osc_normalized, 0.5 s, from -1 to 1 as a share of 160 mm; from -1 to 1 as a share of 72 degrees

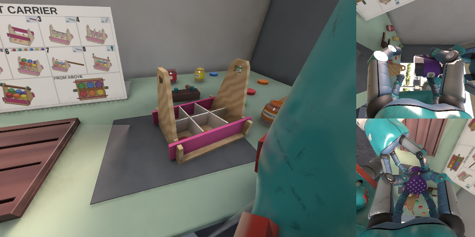R 388 -20 276, -1 -4 -100, 36 -93 3, 35, tips 0 -23 122, 25 0 122, 0 25 122, -24 0 122. L 386 -19 216, 18 -98 -1, 70 12 70, 76, tips 0 43 123, 45 0 123, 0 -46 124, -46 0 123. Base. Head -49 38. Camera 134 -65 184, 52 -60 -61, -75 -66 0

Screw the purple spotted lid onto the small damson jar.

[0.000, 0.011, 0.000, 0.000, 0.000, 0.000, 0.68, 0.000, 0.000, 0.000, 0.000, 0.000, 0.000, 0.000, 0.000, 0.000, 0.000, 0.000, 0.000, 0.000, 0.000, 0.000, 0.000, 0.000, 0.000, 0.38, 0.000, -0.088, -0.028, -0.132, 0.000, -0.040, 0.000, 0.138, -0.040, 0.135, 0.000, -0.041, 0.000, 0.000, 0.000, 0.000, 0.000]
